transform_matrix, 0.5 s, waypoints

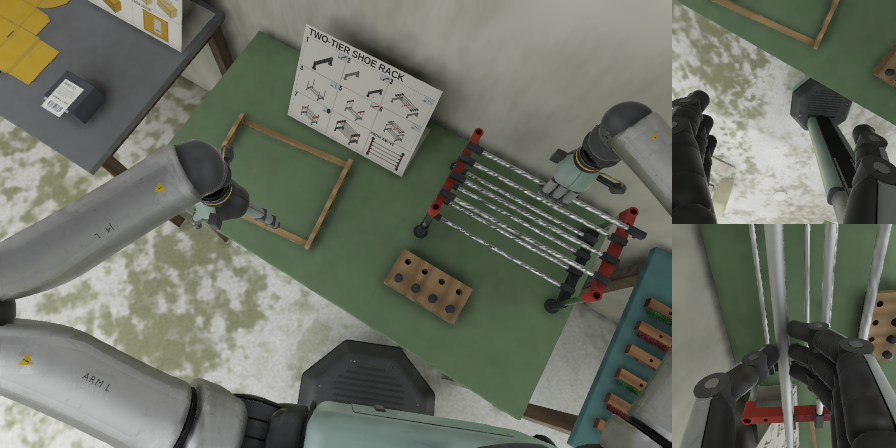R 638 -314 311, 0 -1 -100, -92 39 0, 6, tips 0 -13 144, 23 11 146, 0 11 146, -23 11 146. L 429 361 444, -1 0 -100, 0 -100 0, 126, tips 0 76 145, 23 -74 147, 0 -74 147, -23 -74 147. Base. Camera 203 122 1260, 28 5 -96, 14 -99 -1
right matrix: -0.391 -0.921 -0.004 0.638 -0.920 0.391 -0.014 -0.314 0.014 -0.001 -1.000 0.311; gripper: 0.006; thumb: 0.000 -0.013 0.144; index: 0.023 0.011 0.146; middle: 0.000 0.011 0.146; ring: -0.023 0.011 0.146
left matrix: 1.000 0.000 -0.006 0.429 0.000 -1.000 0.005 0.361 -0.006 -0.005 -1.000 0.444; gripper: 0.126; thumb: 0.000 0.076 0.145; index: 0.023 -0.074 0.147; middle: 0.000 -0.074 0.147; ring: -0.023 -0.074 0.147
base: 0.000 0.000 0.000

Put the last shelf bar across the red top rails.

right matrix: -0.386 -0.923 -0.003 0.679 -0.923 0.386 -0.009 -0.330 0.009 0.000 -1.000 0.299; gripper: 0.000; thumb: 0.000 0.002 0.137; index: 0.023 0.001 0.142; middle: 0.000 0.002 0.142; ring: -0.023 0.001 0.142
left matrix: 1.000 0.000 -0.001 0.430 0.000 -1.000 0.000 0.362 -0.001 0.000 -1.000 0.443
